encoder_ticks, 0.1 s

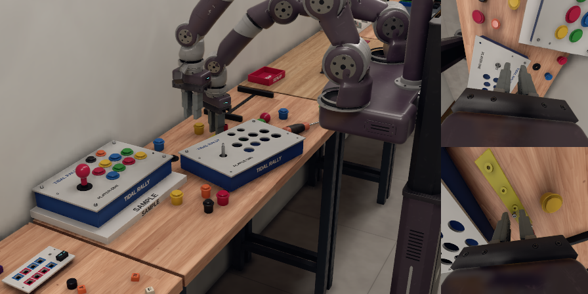R joints -22 67 18 54 0 41 133, 537 2 35, 0 0 -100, 93 -36 0, 22. L joints 10 22 29 90 0 39 -100, 460 263 208, 0 0 -100, 100 0 0, 20. Torso joints 838. Base. Camera -394 1608 893, 44 -78 -44, -87 -49 -1
1800,2815,2251,2659,2050,2516,3556,22,2165,2303,2375,3067,2043,2494,910,20,838,0,0,2048

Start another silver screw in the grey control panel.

1799,2827,2249,2650,2050,2514,3558,22,2165,2303,2375,3067,2043,2494,910,20,838,0,0,2048
